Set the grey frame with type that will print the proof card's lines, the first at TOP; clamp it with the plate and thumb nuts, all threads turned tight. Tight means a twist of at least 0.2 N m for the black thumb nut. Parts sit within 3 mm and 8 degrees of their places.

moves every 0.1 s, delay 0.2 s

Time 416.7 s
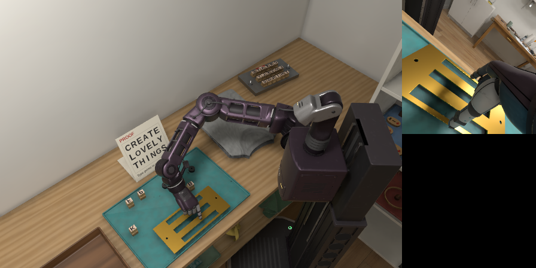C550 R493795411505600504567500426058t513492604i513587604m505537562r491534555l482533550e508729475

hold
hold
hold
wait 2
R502499500
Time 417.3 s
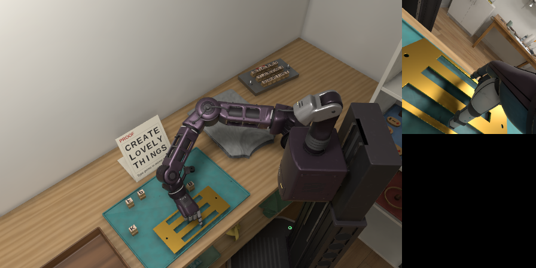C550 R493799407504600503567500426058t513492604i513587604m505537562r491534555l482533550e508731472

hold
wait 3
R502500499i501500500m500500504r500499501
Rt500499500i502501500m499501517r500497509l501499503
Rt500498499i504502499m498519535r499509534l501501522
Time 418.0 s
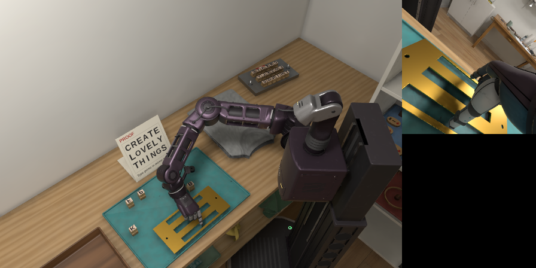C550 R493799407504600503567500426058t513492604i513587604m505537562r491534555l482533550e508731473

Ri504503499m498546537r498533545l497520539
Rm499546525r498555535l493549534
Rm500535508r499543515l493553515
Rm500516500r500524501l498534499
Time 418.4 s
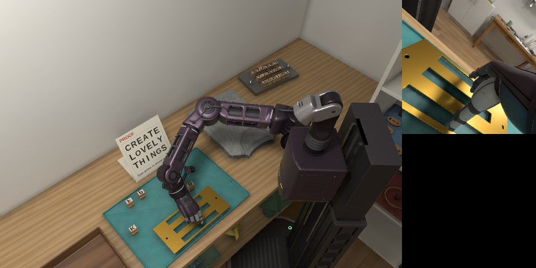C550 R494799407504600503567500426073t513489603i517586605m503564603r490550597l481539582e508731473

Rr500512498l500514494
Rm500503500l500506497
hold
R501501500t500506502i500501500m500499500r500496500l500499500e500505502
